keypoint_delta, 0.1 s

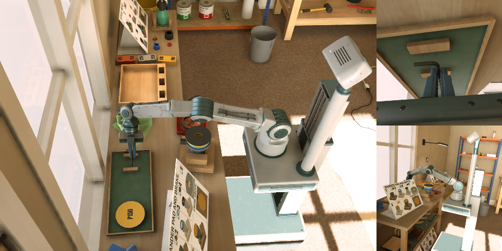R -232 1471 1044, 3 87 -49, 100 0 6, 5. Base. Camera 1530, 2 77 64, 100 -2 0

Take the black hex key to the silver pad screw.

R499497500506500500497499500
